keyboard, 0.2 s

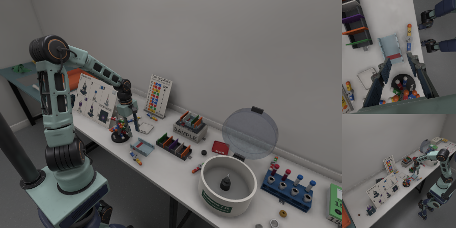R -200 706 811, 12 99 -9, -58 0 -82, 47. Base. Camera 1687, 1 58 81, 100 -2 0

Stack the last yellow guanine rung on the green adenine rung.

> d8 f31 s31 i3 e6 j3
